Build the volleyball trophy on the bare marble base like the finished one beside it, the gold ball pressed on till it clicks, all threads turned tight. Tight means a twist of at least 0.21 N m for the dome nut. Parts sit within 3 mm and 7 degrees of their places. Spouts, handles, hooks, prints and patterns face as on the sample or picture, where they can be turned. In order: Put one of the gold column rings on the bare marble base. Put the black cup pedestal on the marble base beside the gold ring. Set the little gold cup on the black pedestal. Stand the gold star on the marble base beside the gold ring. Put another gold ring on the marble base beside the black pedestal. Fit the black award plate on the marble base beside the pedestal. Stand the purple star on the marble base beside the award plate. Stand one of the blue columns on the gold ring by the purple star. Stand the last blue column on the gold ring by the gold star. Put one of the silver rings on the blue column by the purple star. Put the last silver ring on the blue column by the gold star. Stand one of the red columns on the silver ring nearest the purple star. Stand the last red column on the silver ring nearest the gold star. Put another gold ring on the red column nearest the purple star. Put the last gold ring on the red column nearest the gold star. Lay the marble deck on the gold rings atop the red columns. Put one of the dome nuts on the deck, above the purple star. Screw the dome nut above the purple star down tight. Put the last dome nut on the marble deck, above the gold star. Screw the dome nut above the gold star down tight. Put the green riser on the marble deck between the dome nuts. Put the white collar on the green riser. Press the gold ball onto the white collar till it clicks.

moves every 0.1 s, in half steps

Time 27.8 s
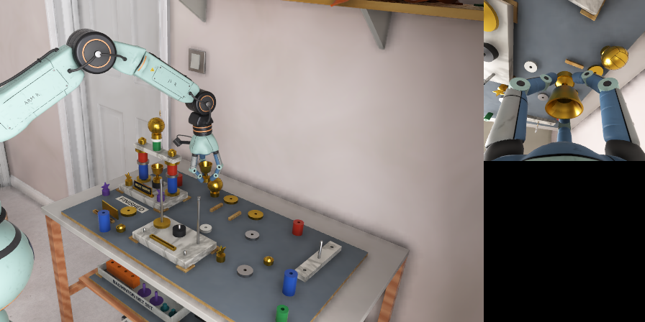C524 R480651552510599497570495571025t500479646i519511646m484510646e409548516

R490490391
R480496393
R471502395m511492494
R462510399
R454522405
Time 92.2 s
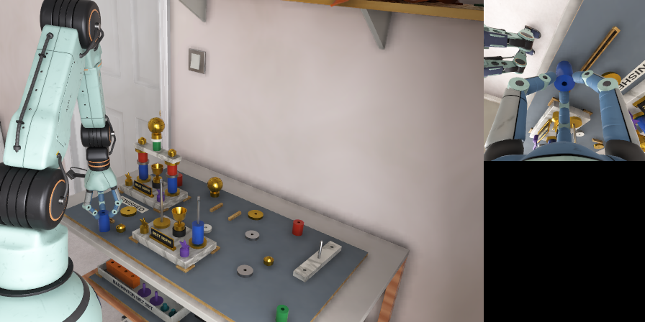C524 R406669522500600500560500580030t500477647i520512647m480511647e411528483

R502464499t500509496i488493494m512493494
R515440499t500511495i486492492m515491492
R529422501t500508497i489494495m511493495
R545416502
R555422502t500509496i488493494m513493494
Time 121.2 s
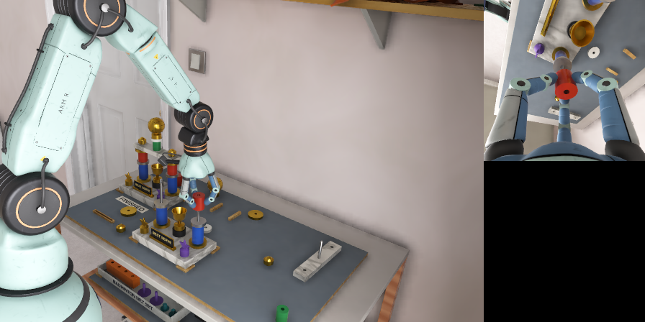C524 R479643500506600508561490579026t500480646i519510646m481511646e431517455

R500552500
R500538500
R500524500
hold
R500502500
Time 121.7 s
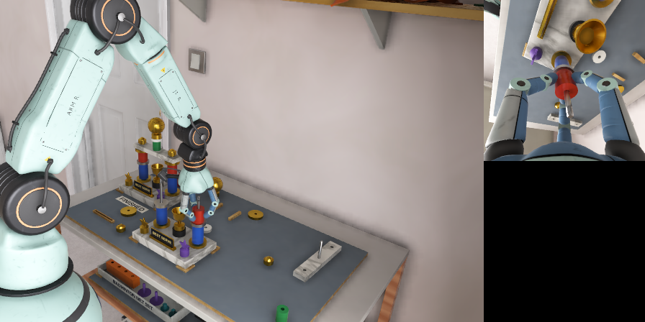C524 R479652500506599508560489579026t500480646i519510646m481511646e436520459

Ri480489489
hold
Rt500512495i484491492m514493493
Rt500504498i495497498m505498498
R500500500500502500500t500499500i501500500m499500500
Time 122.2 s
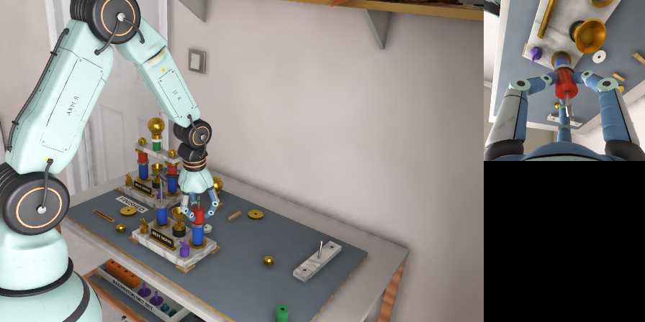C524 R479652500506599508561489579028t500479646i519511646m481512646e436520459

Rt500497500i503501500m498501500
Rt500495500i504502500m496502500
Rt500492500i505503500m494504500
Rt500494500m496503500
Rt500497500
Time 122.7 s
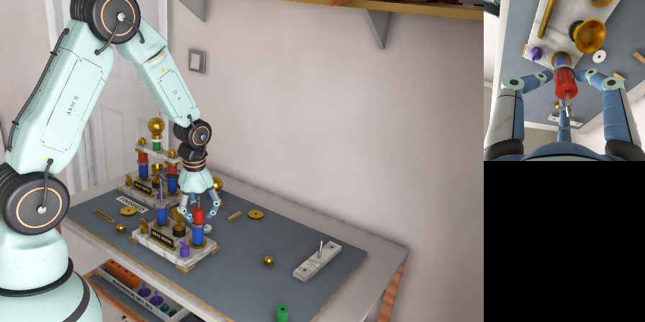C524 R479652500507599508561489578042t500471646i525514647m475515646e436520459

R500486500
R500464500t500499500i501501500m498500501
R498438508500504502500i501501500
R497418520500506502500
R497420547501510504500
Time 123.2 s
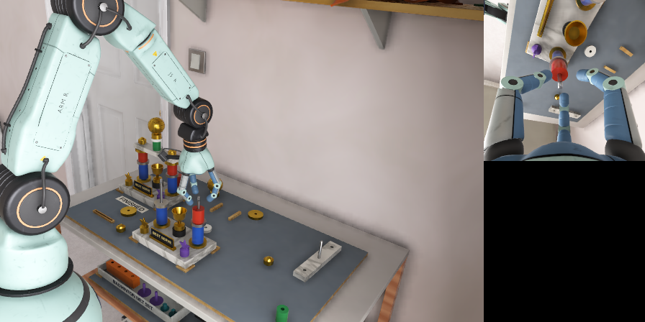C524 R478637503506599508564490576045t500470646i526515647m473515647e430516454

R494440577503514507500
R494464597503516507500
R494482605503516507500
R491494609503516507500
R490500606503516507500
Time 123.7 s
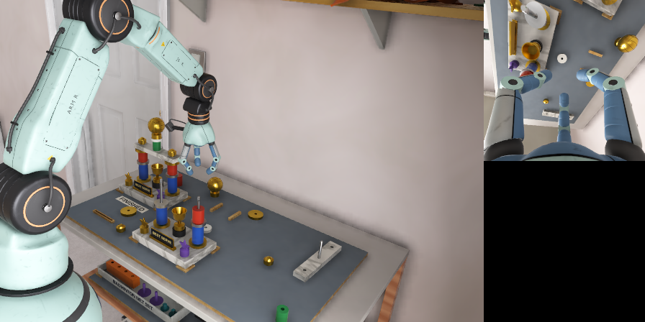C524 R476630530501600509575493566045t500470646i527515647m473515647e432520463

R490504606503516507500
R487506608503516507500
R486510606503514507500
R484512603503514507500
R482516603503516507500
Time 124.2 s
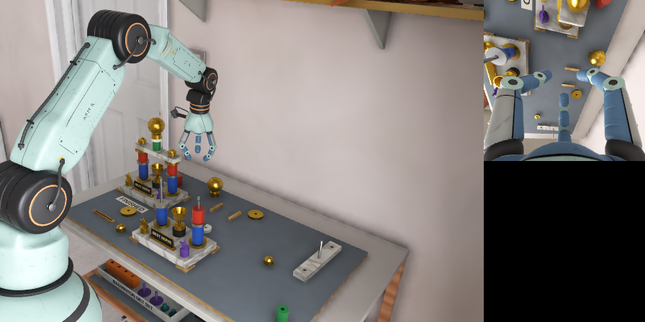C524 R473632559496599510584498554045t500470646i527515647m473515647e436533481

R480518604503516507500
R474522605503516507500
R471524600503516507500
R467530597503516507500
R462536594503516507500
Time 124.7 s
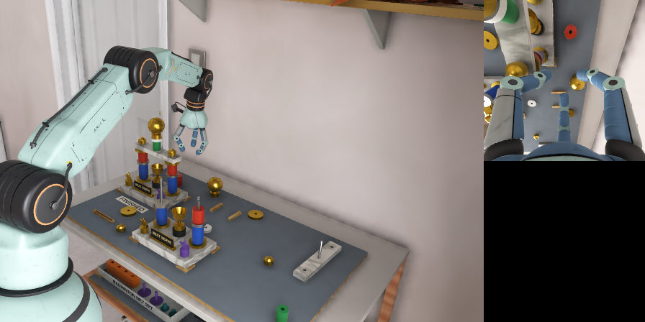C524 R465639587492599511592503540045t500470646i527515647m473515647e437555500

R456546584503514507500
R450558573503514507500
R455572553501512506500
R462588532501512504500
R474578514501510502500
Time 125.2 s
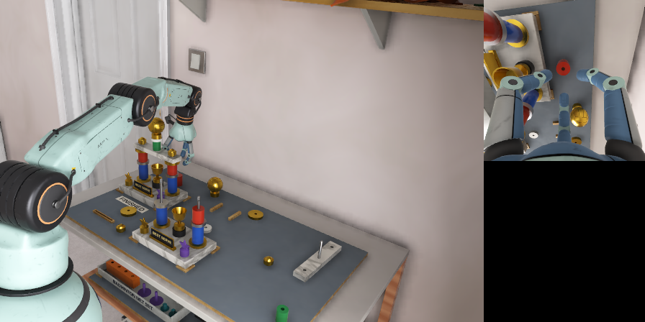C524 R453659601488598512596508528045t500470646i527515647m473515647e433580512

R488558506501506502500
R498536501
hold
hold
R500498500
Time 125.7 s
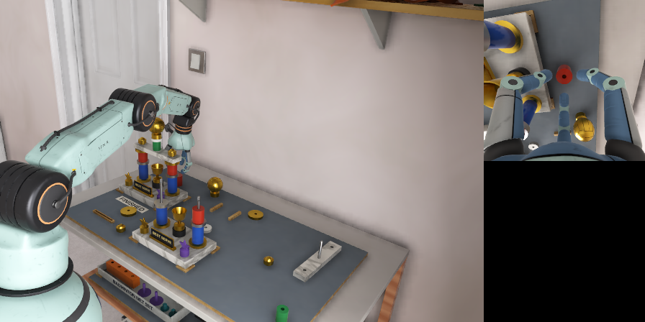C524 R452665602487598513596509527045t500470646i527515647m473515647e433584513

hold
R500508500
R500522500
R500538500
R500552500t500502500i498499500m503499500
R500550500t500504500i495497500m505498500
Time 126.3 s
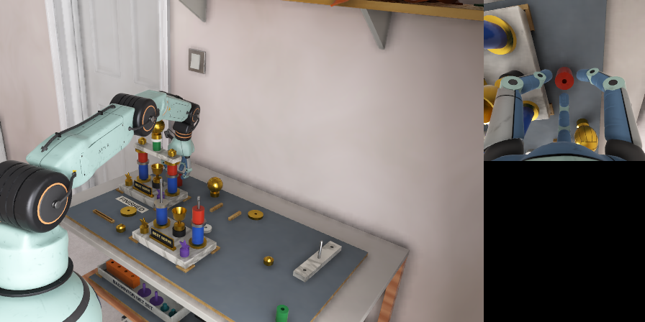C524 R452673602487598513596509527045t500470646i526515647m473515647e433589514

R500536500t500504500m505497500
R500520500t500504500i495497500m505497500
Rt500504501i495497500m505497500
R500502500t500504501i495497500m505497500
Rt500505500i499500500m503499500
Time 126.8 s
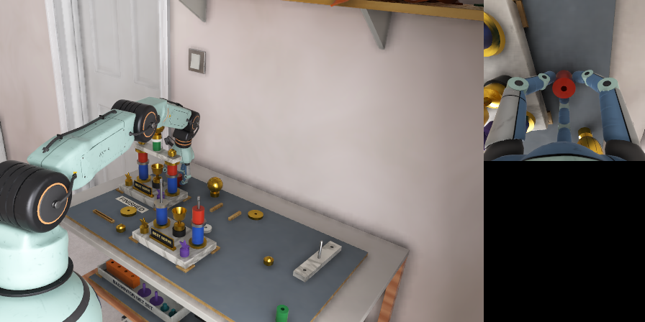C524 R452678602487598513596509527030t500476647i520511647m480511647e433592514

Rt500503498i496498498m504498498
R500486500t500508496i488494494m512493494
R502466499t500514494i480489490m519489490
R507436497t500516493i478488488m522488488
R514410495i480489489
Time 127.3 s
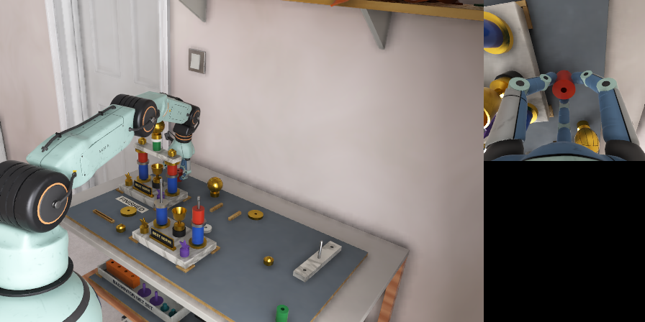C524 R452673601487598513596509527027t500478646i518510646m481511647e434587513

R524398485
R535404473
R541412456
R543422440
R540434425
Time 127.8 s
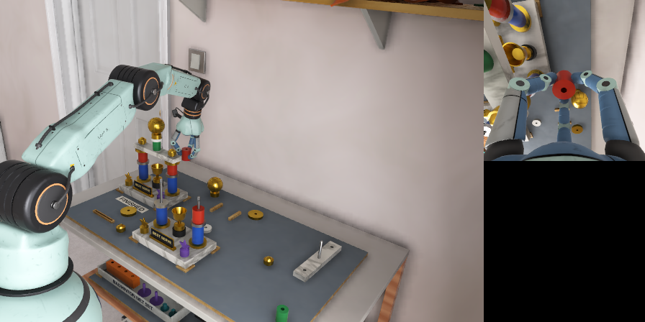C524 R461646592487598514596509527026t500479646i518510646m481511647e437565505

R533444413
R522452406
R514458403
R505462399
R497466399
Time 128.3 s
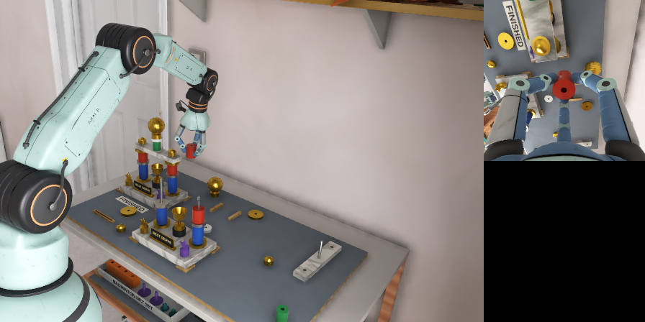C524 R467633567487598514596509527026t500479646i518510646m481511647e437539486

R490470395
R481474397
R470480399
R462484401498500501500
R452492405
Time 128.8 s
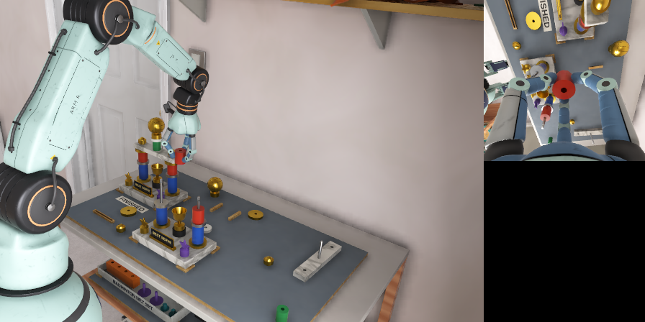C524 R462627541487598514596509527026t500479646i518510646m481511647e429520466

R445502411
R451516435
R467526464
R483522484i480490489m523488487
R495510495
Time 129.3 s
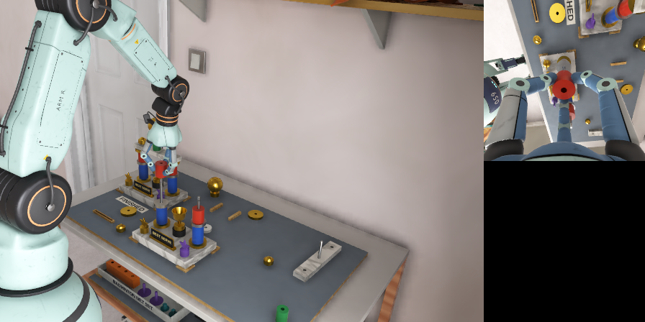C524 R450630523487598513596509527026t500479646i518510646m481511647e423515456

hold
hold
R500506502495500495500
R499512504492500492500
R497514503493500494500
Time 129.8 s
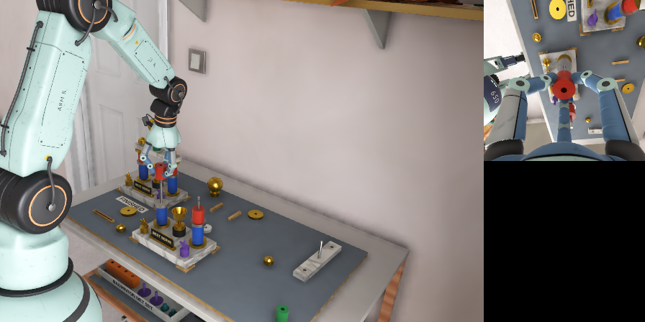C524 R450632523490599510596507527026t500479646i518510646m481511647e423515457

R500514502
R500508500
hold
hold
R500516500
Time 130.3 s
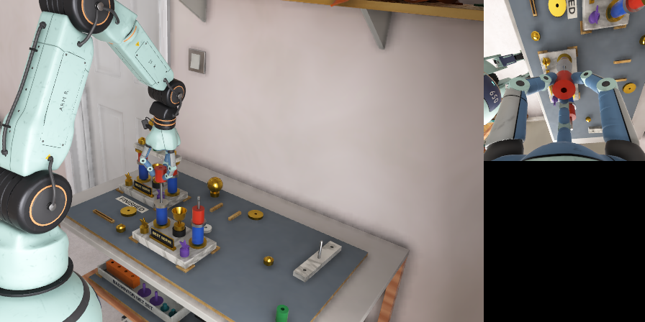C524 R450633523491599509596507526026t500479646i518510646m481511647e424516459

R500534500
R500548500
R500554500500500498500i480491490
R500556500
R500552500
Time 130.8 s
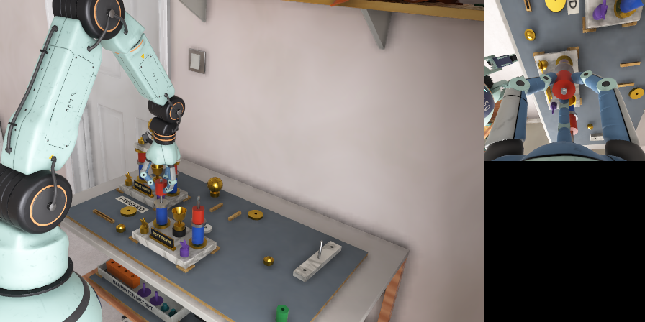C524 R450646523491599509596506527026t500479646i518510646m481511647e427520466

R500540500
R500524500
hold
R500502500
R500500500
